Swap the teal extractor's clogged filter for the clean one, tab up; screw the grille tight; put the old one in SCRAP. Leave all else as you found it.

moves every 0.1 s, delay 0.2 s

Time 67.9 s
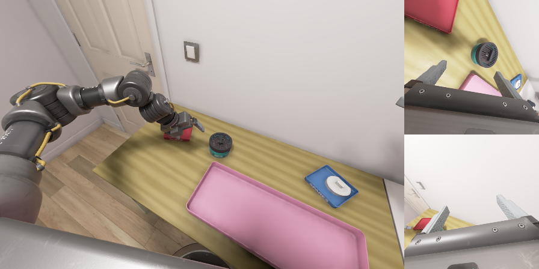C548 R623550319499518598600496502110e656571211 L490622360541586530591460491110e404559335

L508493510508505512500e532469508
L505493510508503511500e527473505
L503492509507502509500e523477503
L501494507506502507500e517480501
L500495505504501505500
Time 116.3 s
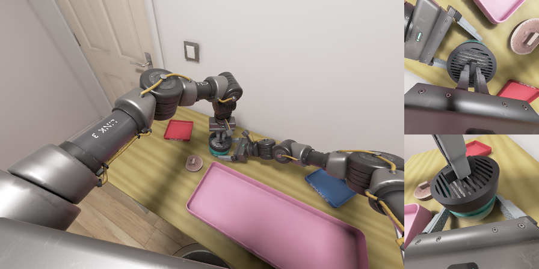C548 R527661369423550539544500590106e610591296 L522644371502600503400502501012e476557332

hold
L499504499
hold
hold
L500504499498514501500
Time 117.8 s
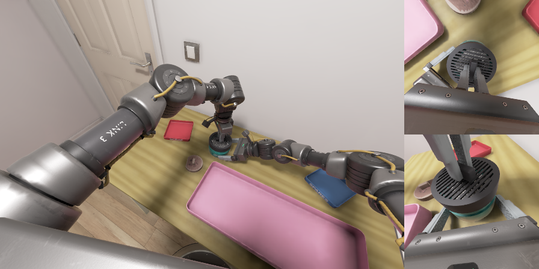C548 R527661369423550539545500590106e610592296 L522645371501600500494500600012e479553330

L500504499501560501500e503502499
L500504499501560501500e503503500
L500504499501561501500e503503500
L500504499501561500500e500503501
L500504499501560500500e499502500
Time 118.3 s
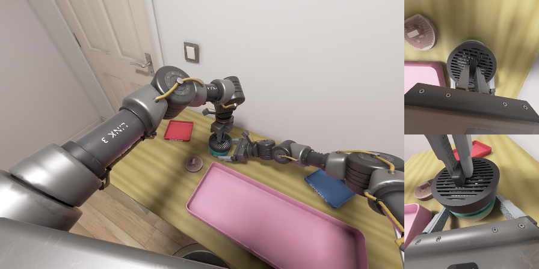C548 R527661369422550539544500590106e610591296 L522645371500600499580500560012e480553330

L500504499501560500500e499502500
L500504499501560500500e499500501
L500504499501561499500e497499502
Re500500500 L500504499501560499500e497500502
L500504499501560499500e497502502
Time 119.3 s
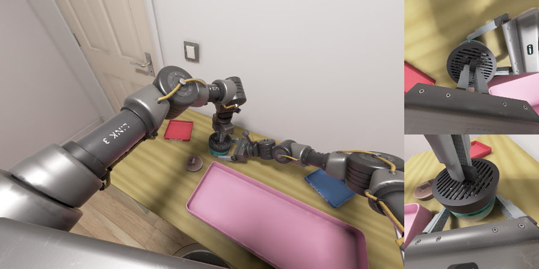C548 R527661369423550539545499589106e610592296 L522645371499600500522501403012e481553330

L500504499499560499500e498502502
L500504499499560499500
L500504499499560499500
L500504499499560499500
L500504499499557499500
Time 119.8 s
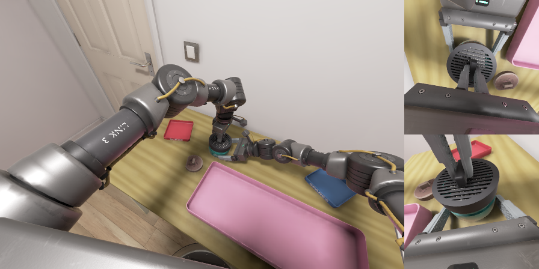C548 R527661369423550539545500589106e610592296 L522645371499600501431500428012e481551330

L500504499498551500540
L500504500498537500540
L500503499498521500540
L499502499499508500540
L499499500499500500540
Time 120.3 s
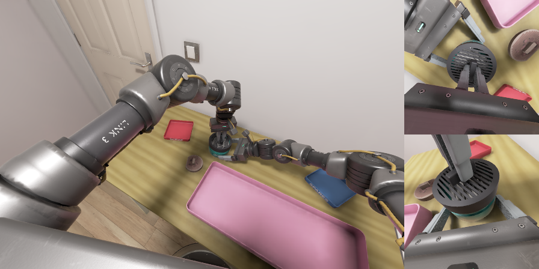C548 R527661368423550539544500590106e610591296 L522646371500600500400500492027e481547329

L499499500500486500527
L500500500500472500500
L500500500500457500500
L500500500500446500500
L499500500500441500500
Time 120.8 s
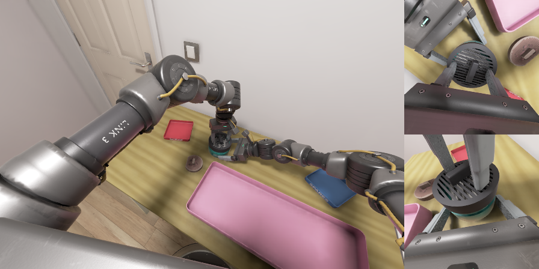C548 R527661368422550538544500590106e610591296 L522646371500600500407500463068e481548329

L499500500500440500500e497518501
L500501499500441500500
L500501499500440500500
L500500500500440500500
L499500500500440500500
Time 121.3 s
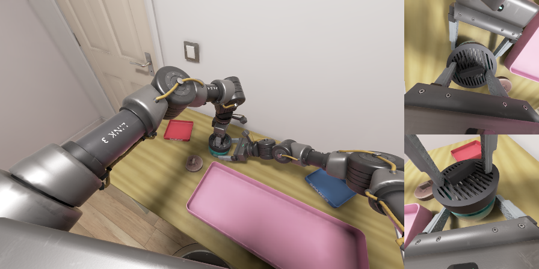C548 R527661368422550538544500590106e610591296 L522646371500600500481500402068e480555330

L499500500500440501500
L500500500500440501500e504504497
L501500500500440500500e501499500
L500500500500441500500
L499500500500440500500e499500500
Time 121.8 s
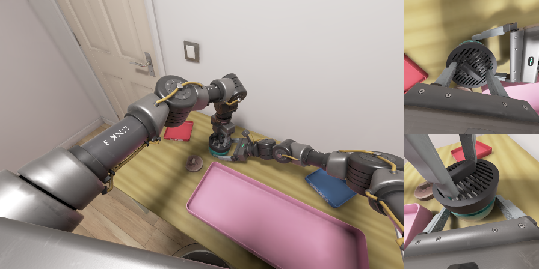C548 R527661368422550538544500590106e610591296 L522645371500600500573500432068e481558329

L499500499500440500500e499499501
L500499500500440500500e498497502
L500500500500440500500e500500501
L500501500500440501500e502501498
L500499500500440500500e500500500
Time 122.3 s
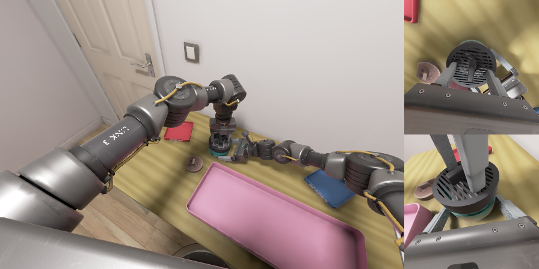C548 R527661368422550538544500590106e610592296 L522646371500600500597500525068e481559329

L500500500500439500500e500500500
L499500500500439500500e499501500
L499501500500440501500e502501498
L500499500500440500500e500499501
L500500500500440500500e500499500
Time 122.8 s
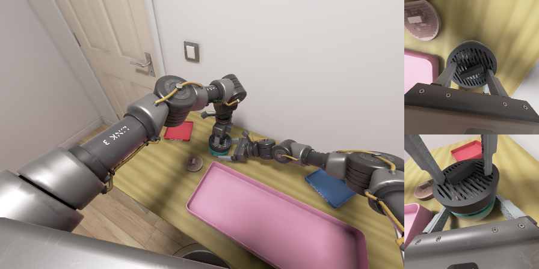C548 R527661368422550538544500590106e610591296 L522646371500600500531500595068e481559329

L500500499500440500500e500499500
L500500500500440500500e502501500
L500499500500439500500e500500500
L500500500500440500500e500500500
L499500499500440500460
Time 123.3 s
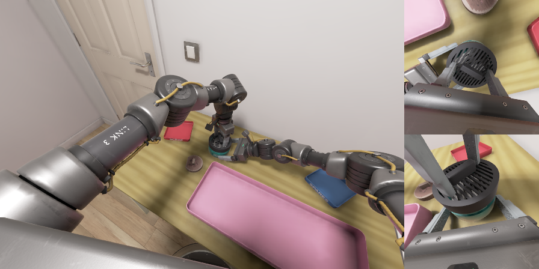C548 R527661368422550538544500590106e610591296 L522646371500600500436500577068e481559329

L500500500500440500460e502501500
L500500500500443500460
L500499500500462500460
L500500499500483500460
L499500500500497500465
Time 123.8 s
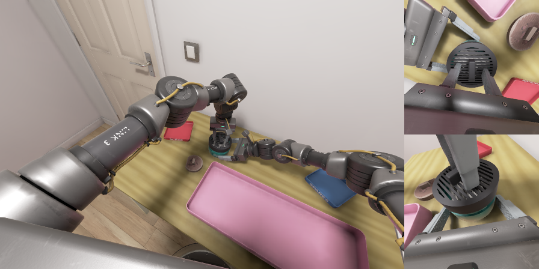C548 R527661368422550538544500590106e610591296 L522646371500600500400500497035e482560329

hold
L500500500
hold
hold
L501502500500508500500
L501504500500518500500
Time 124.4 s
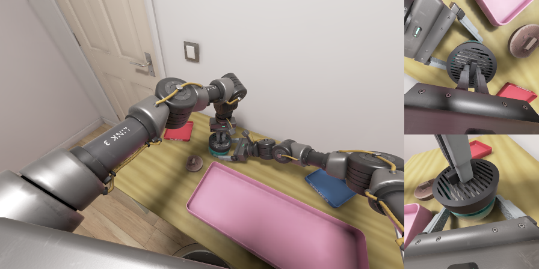C548 R527661368422550538544500590105e610591296 L522646371500600500400500494012e482560329

L502504500500536500500
L502505500500550500500
L501505500500559500500
L501505500500562500500
L501505499500562500500
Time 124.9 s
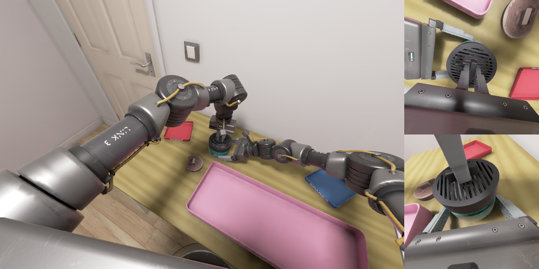C548 R527661369423550538544500590105e610592296 L522646371500600500415500552012e482558329

R499500500500500500490 L501505499500563500500
R499500501 L501505499500563500500e499500500
R498500501 L501505499500563500500e500504500
L501505500499562500500e502505498
L501505499499562500500e503502499
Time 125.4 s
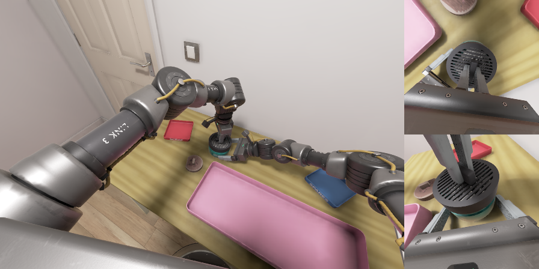C548 R527661369423550539544500590105e610592296 L522646371500600500501500600012e480555330

R498500501 L501505499499563500500e503502499
L501505499500561500500e500502500
L501505499500554500500e500504499
L501505499499544500500e503504499
L502505499499533500500e503503498
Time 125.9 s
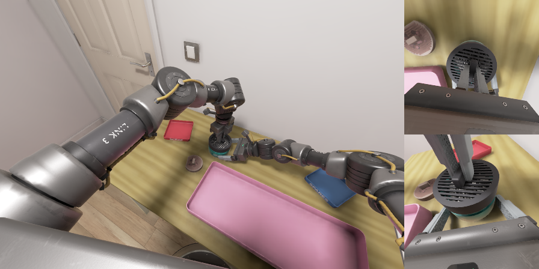C548 R527661369423550539545500590105e610592296 L522646371500600500584500555012e480554330

L501505499500524500500e501503500
L501505499500513500500
hold
L501505499499502500500
hold
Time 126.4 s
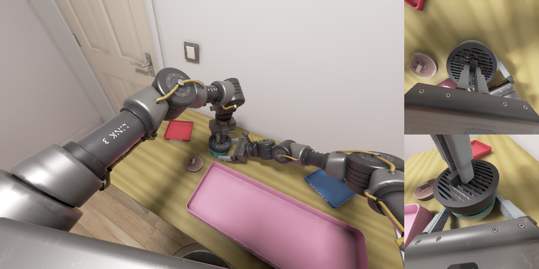C548 R527662369423550539545500589105e609592296 L522647371500600500597500524012e480555330

hold
hold
L501505499500514500500
L501505499500525500500e500503500
L501505499499528500500
L501505499499522500500
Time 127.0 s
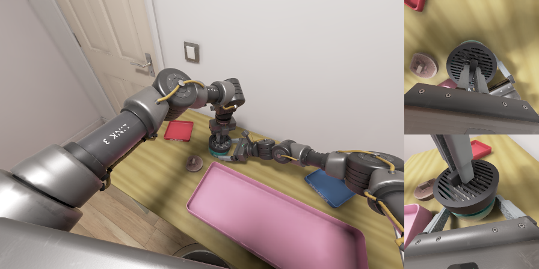C548 R527662369423550539545500589105e609592296 L522647371500600500599500514012e480555330

L501505499500514500500
hold
hold
hold
L502505499499504500500
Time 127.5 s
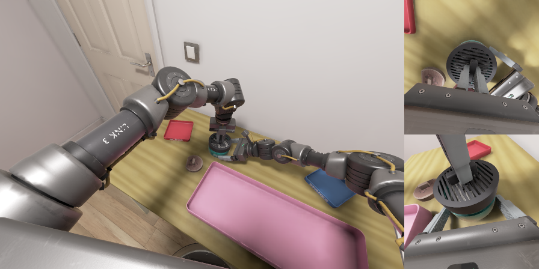C548 R527661369423550539545500589105e610592296 L522647371500600500599500490012e480554330

L502505499499507500500
L502505499500512500500e502505500
L502505499500516500500e501506500
L502505498499514500500
hold
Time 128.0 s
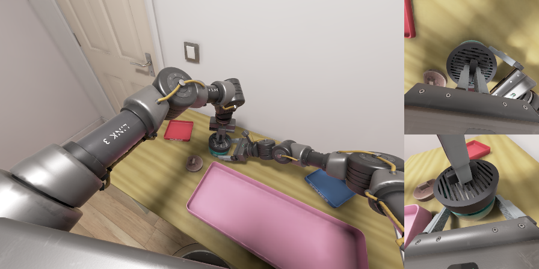C548 R527661369424550540546500589104e610592296 L522646372500600501598501481013e480555330

hold
hold
R495500500500496501510 L501503496499504500527
L501502497499503500500
L501501497
R499499500 L501497499
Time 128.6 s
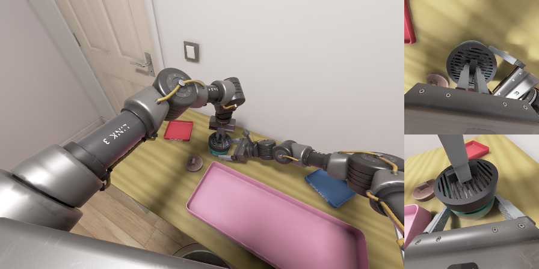C548 R527661369423550540546500589110e610592296 L522646371499600500597501477025e480555330

R507493496 L500486499
R514485492500499499500 L498475498501500500500
R521477487499500497500 L489471492504499499500
R523473483497500494500 L480473485508499498500
R524470480496500492500 L471479479512499497500
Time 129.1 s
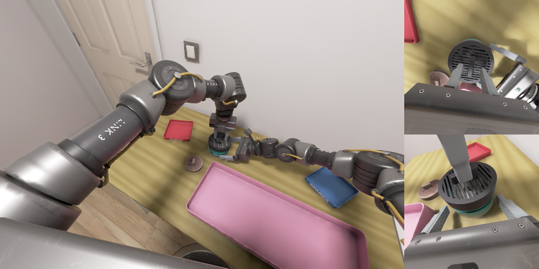C548 R530656366423551538544500590110e615587294 L521639370500600502597501476040e475548332

R523469478495500490500 L465488474515499497500e437485516
R525469475494500488500 L461496470517498497520e441493512
R528467473493499487500 L458502466518498496500e452495507
R528467473493499487500 L457507466519498496500e464499504
R526470476494500488500 L458518467520498496500e480511503
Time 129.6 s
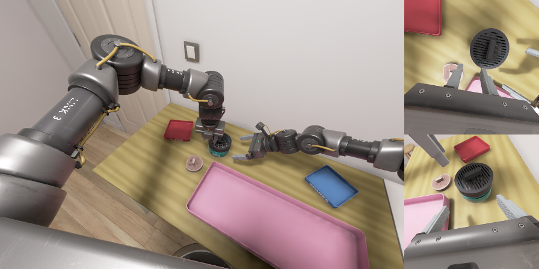C548 R543642355433566533544500590110e628569290 L504634358505596527598501479045e447540339

R520476481495500490500 L464526472520498496500
R511487489 L474531480517499496500
L485527488513499497500
L493517495
hold
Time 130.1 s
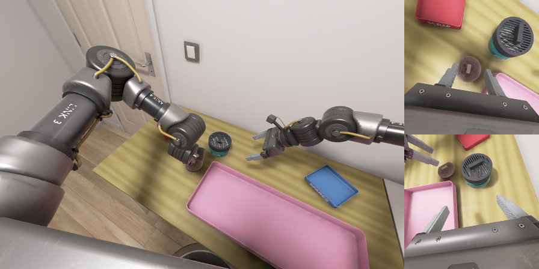C548 R551632348442576529544500590110e633556287 L489645347510583554598500482060e445550340

R500500500 L499501500501500500500
L500500500
L500500500
hold
hold
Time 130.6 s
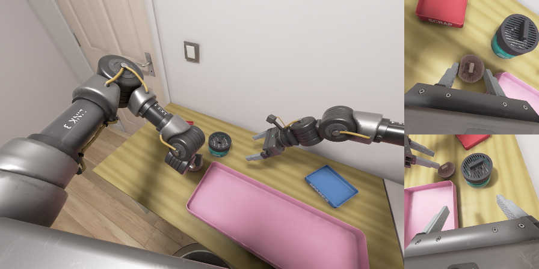C548 R551632348442576528544500590110e633556287 L488646346511582557598500482060e446552340

L501506504500500500487
L502514508500500500470
L502522510
L503526510500500500469
L502524507
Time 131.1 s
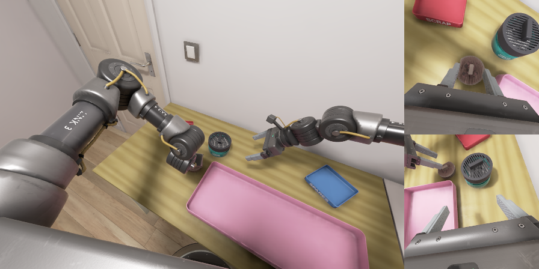C548 R551632348442576529544500590110e633556287 L489651348510582557598500482040e444556340

L501519503
L500510500
hold
hold
L500500499499500500484
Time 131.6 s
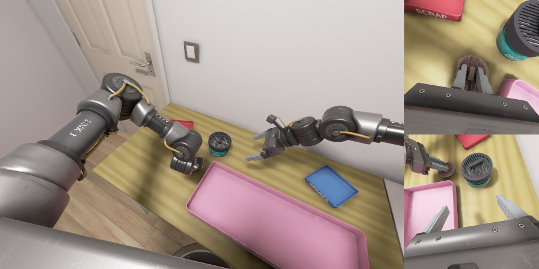C548 R551632348442576529544500590110e633556287 L490659350510582557598500482023e443563340

hold
hold
hold
L500498500
L499489501500500500496
L499478503e499480502
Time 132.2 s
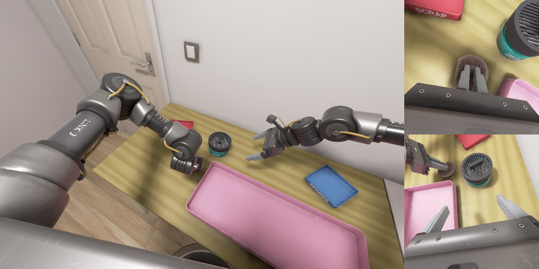C548 R551632348442576528544500590110e633556287 L490659350510582556598500482010e442562340

L496464509e493467502
L493458516e484462501
L488462529500501500500e467467500
L483475540e459479499
L479488548e455492497
